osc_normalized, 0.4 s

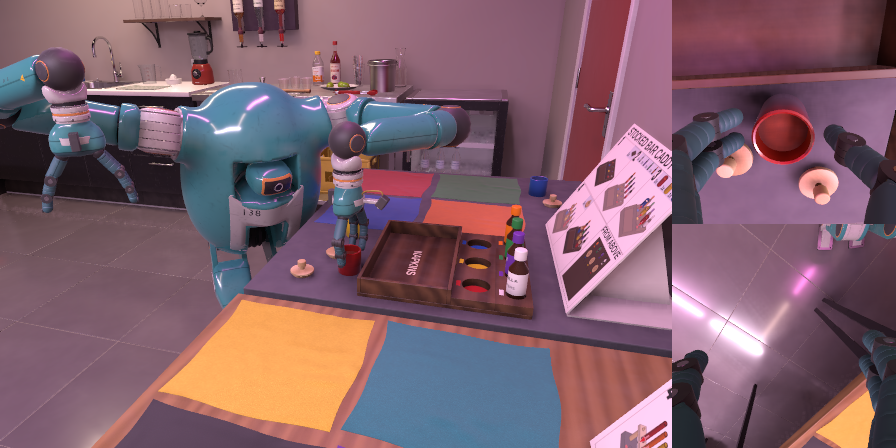R 328 -380 192, 0 0 -100, 0 100 0, 126, tips 0 -75 146, 12 74 147, -12 74 147. L 463 91 47, 0 0 -100, 71 -71 0, 68, tips 0 43 146, 12 -42 147, -12 -42 147. Base. Camera 1298 -259 485, -86 33 -38, 37 93 -2

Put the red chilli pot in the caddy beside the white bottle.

[0.000, 0.000, 0.000, 0.000, 0.000, 0.000, -1.00, 0.000, 0.000, 0.000, 0.000, 0.000, 0.000, 0.000, 0.000, 0.000, 0.000, 0.000, 0.000, 0.000, 0.000, 0.000, 0.09, 0.000, -0.034, 0.000, 0.000, 0.029, -0.005, 0.000, 0.032, -0.002, 0.000, 0.000, 0.000]
